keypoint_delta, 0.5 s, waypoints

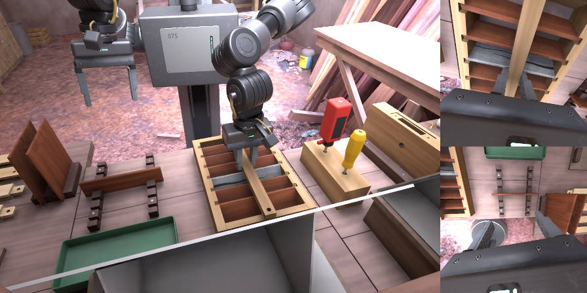R -255 273 509, -7 98 -16, -88 -14 -46, 87. L 51 453 471, 0 100 0, -97 0 -25, 25. Base. Camera 530, -2 64 77, 100 3 0

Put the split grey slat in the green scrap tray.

R500500501 L499495501525500506476500493 B500500500
